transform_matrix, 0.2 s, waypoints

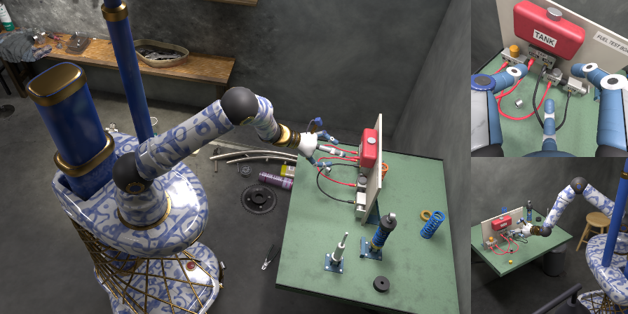R 410 553 839, 75 53 -40, 50 -85 -19, 70, tips 0 -43 147, 37 21 147, -37 21 147. Base. Camera 684 -380 1923, -38 51 -77, 80 60 0
matrix: 0.440 0.496 0.749 0.410 0.055 -0.847 0.529 0.553 0.896 -0.192 -0.400 0.839; gripper: 0.070; thumb: 0.000 -0.043 0.147; index: 0.037 0.021 0.147; middle: -0.037 0.021 0.147
base: 0.000 0.000 0.000

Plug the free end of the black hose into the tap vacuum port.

matrix: 0.513 0.486 0.707 0.380 0.076 -0.847 0.527 0.541 0.855 -0.217 -0.471 0.856; thumb: 0.000 -0.043 0.146; index: 0.037 0.022 0.147
